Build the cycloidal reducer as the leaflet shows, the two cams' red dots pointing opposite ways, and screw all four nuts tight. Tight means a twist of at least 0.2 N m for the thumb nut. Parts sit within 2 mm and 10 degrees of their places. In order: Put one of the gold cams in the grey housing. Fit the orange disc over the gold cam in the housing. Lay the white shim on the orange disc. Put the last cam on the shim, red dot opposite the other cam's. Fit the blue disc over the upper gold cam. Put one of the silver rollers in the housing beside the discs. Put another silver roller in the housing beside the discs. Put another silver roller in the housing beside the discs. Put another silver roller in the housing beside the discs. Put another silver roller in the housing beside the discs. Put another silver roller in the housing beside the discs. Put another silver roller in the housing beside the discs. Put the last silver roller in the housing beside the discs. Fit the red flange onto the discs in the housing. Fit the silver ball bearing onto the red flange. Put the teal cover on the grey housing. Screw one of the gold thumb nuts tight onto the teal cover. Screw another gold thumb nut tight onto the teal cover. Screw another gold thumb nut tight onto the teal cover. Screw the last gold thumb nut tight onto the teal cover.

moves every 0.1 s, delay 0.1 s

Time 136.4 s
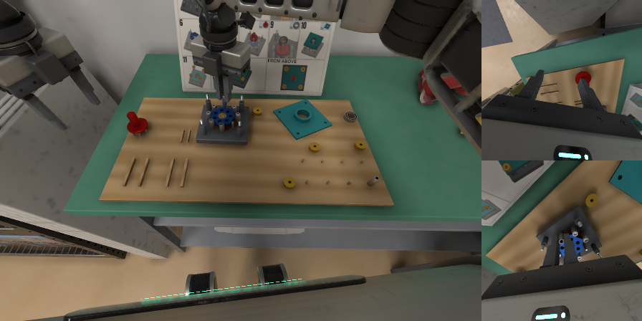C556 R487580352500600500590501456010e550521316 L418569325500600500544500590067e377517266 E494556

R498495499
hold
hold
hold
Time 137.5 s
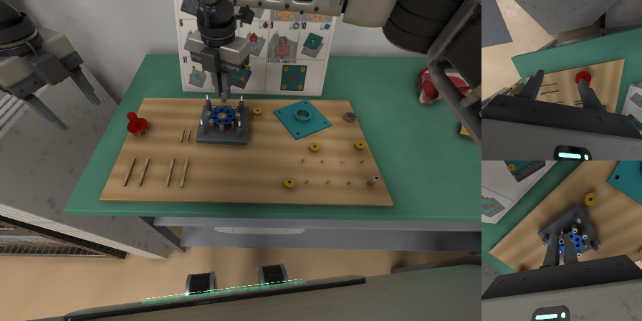C556 R489578348500600502590501457010e553520313 L420569321500600500543500590067e380518261 E494556

R500510501
R500511500
R500515500
R500520500
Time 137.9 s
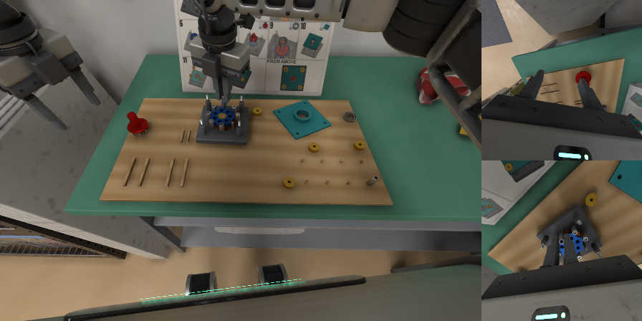C556 R489580348499600504590502457010e554521314 L420569321500600500543500590067e380518262 E494556

R500519500
R500506499
hold
hold
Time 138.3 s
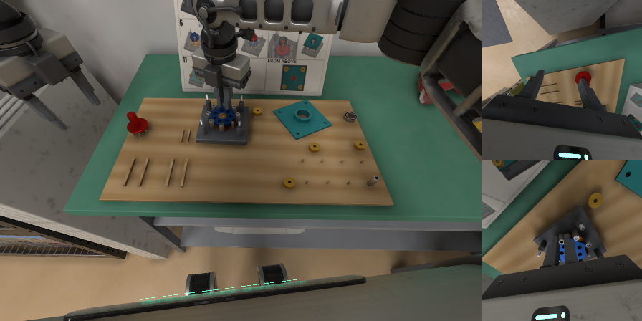C556 R487586352500600504590502456010e551523317 L418569325500600500544500590067e377517266 E494556

hold
R500501499500500500514
R500501499500500500505
R500501500
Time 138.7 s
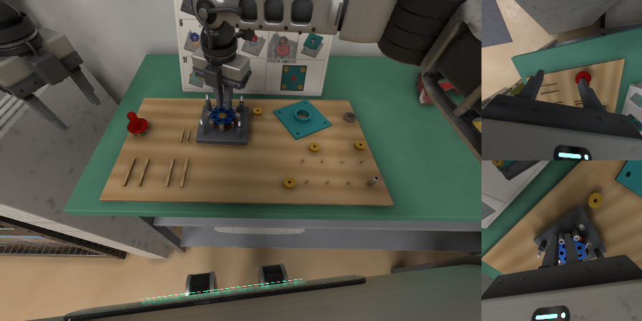C556 R489586348499600504590502457024e554524314 L420569321500600500543500590067e380518261 E494556

hold
hold
hold
R500494500
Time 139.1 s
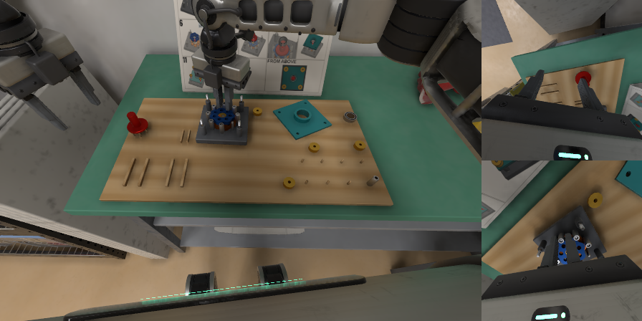C556 R489586348500600504590502457015e553524314 L420569321500600500543500590067e380518261 E494556

R500488500
R501486500
R504490497
R514494492
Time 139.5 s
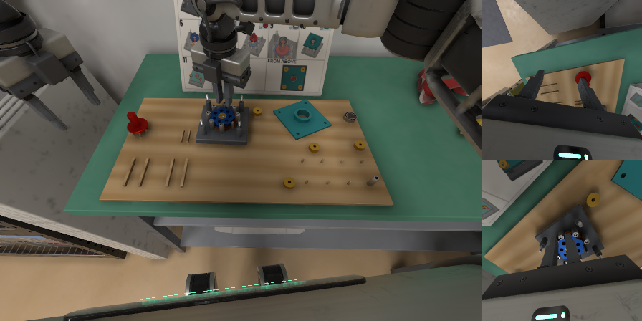C556 R489583348500600504590502457015e554522314 L420569321500600500543500590067e380518261 E494556

R525498485500500500509
R536500478499500500500
R543501473e548492491
R547500470e550492487
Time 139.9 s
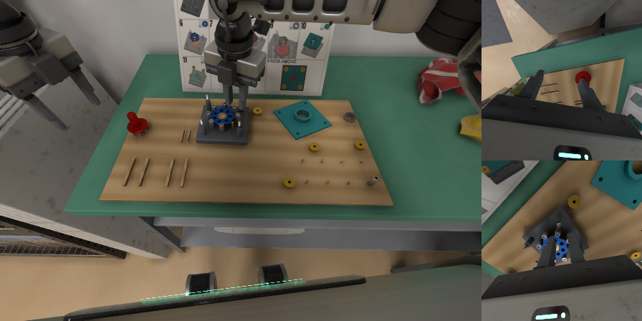C556 R499581342499600504590502457024e566520313 L420569321500600500543500590067e380518261 E494556

R548499469e551497483
R549500469498500500500e550500479
R549500470
R549501470
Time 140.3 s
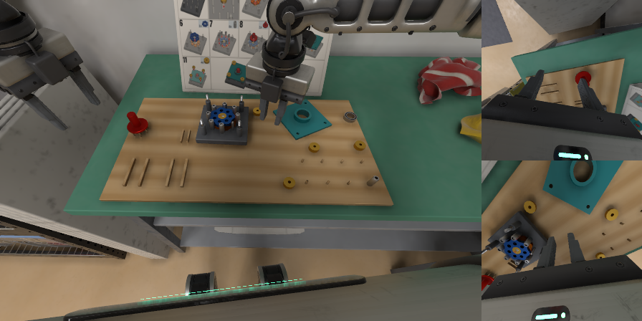C556 R519581329499600503590502457024e588518306 L420569321500600500543500590067e380518261 E494556

R549501469499500499500
R549503469
R549505470
R549507470498500499500
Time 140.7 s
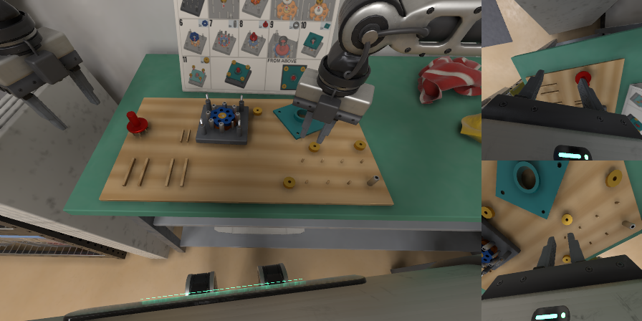C556 R540581316499600502590502457024e608520292 L420569321500600500543500590067e380518261 E494556

R548507470
R545507471
R540506474
R530505481
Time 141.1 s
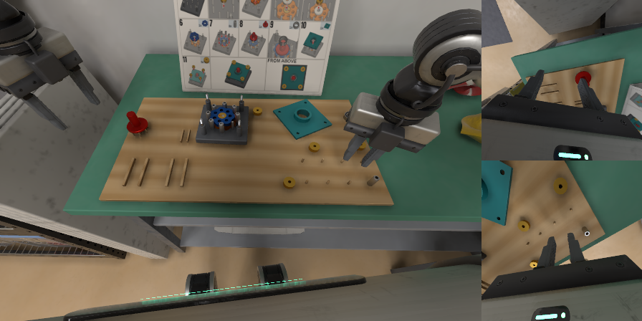C556 R560584304500600501590501457024e624524269 L420569321500600500543500590067e380518261 E494556

R519503488
R509502495
hold
hold
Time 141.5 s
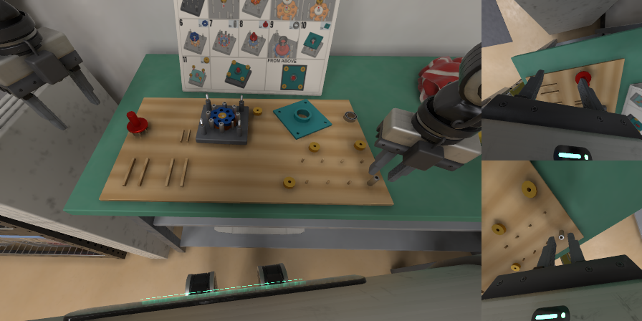C556 R569586298500600501591500457024e628527256 L420569321500600500543500590067e380518261 E494556

hold
hold
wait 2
R498503499500501500500
R497506499
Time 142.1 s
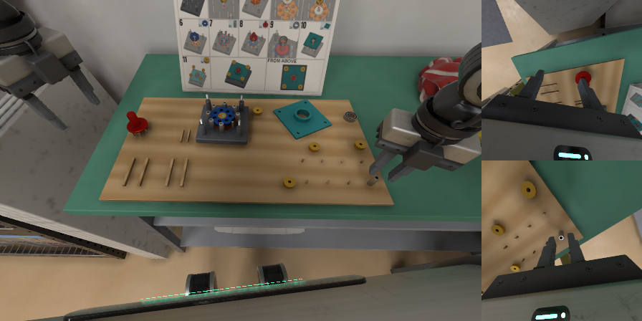C556 R569586298500600500590500457024e628527256 L420569321500600500543500590067e380518261 E494556

R498508499
R500508500
R500506500
R500504500
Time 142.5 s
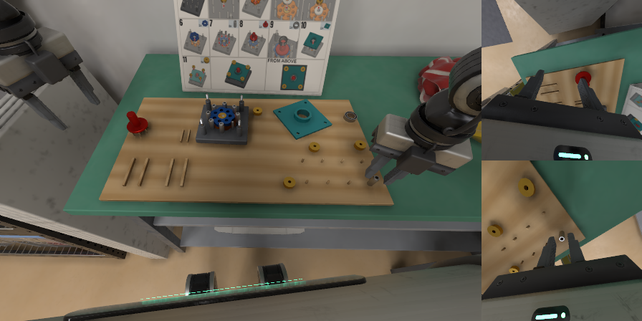C556 R569589298500600500590500457024e628527257 L420569321500600500543500590067e380518261 E494556

R500502500
R500501500
hold
R500500500500500500476
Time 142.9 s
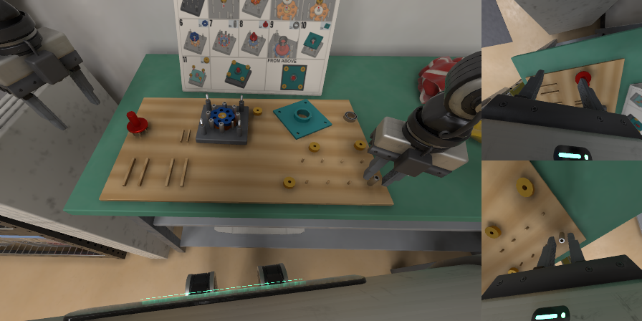C556 R569590298500600500590500457024e628527257 L420569321500600500543500590067e380518261 E494556

hold
hold
hold
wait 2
R500493500
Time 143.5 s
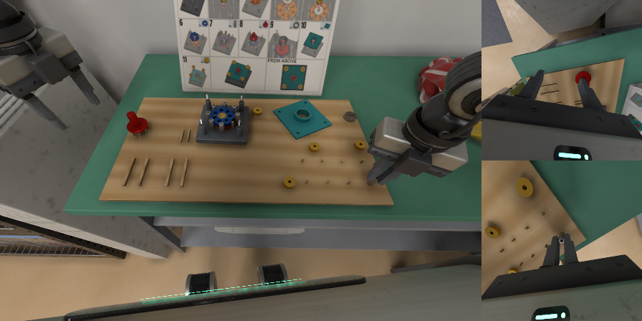C556 R569590298500600500590500457010e628527257 L420569321500600500543500590067e380518261 E494556

R500483500
R498469501
R495459502499499500500
R486460507499496500500
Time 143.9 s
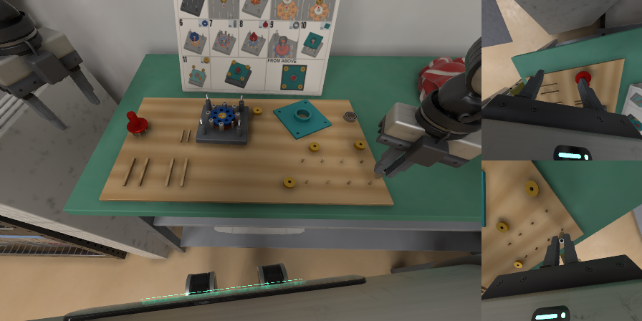C556 R568580298500600501590500457010e628526257 L420569321500600500543500590067e380518261 E494556

R475467512500493500500e487481535
R462480518500490500500
R454491522500488500500
R449499524500487500500
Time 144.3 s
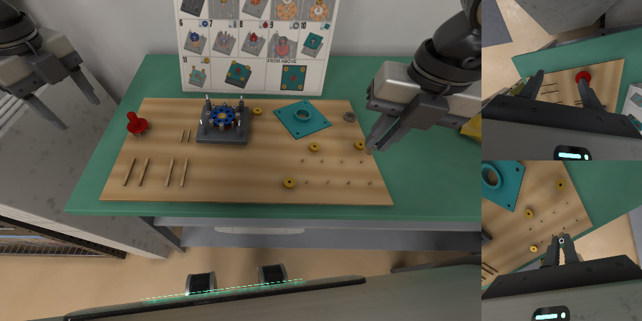C556 R556569304500600500595500468010e623520271 L420569321499600500543500590067e380518261 E494556

R448500524500487501500
R448500524500487501500
R449500525501487501500e454492540
R449500525501486501500e452493535
